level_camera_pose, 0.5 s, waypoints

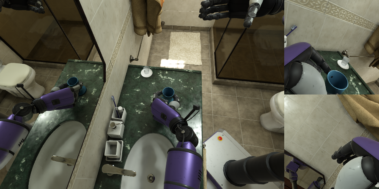R 320 412 617, -74 0 -67, -67 3 74, 168, tips 26 -18 216, 37 182 218, 7 183 219, -22 184 213, -49 181 180. L 99 843 476, 29 54 79, 94 0 -34, 37, tips 26 -39 217, 26 -125 219, 11 -79 109, -18 -75 98, -39 -73 89. Camera 950, -6 87 50, 100 7 0
R580603404426500433433503574168t500500500i500500500m500500500r500500500l500500500 L525711369529554579594500466037t500500500i500500500m500500500r500500500l500500500

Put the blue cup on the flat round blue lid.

L525715369529554579594500466022t500492499i500508499r500499500l501500500
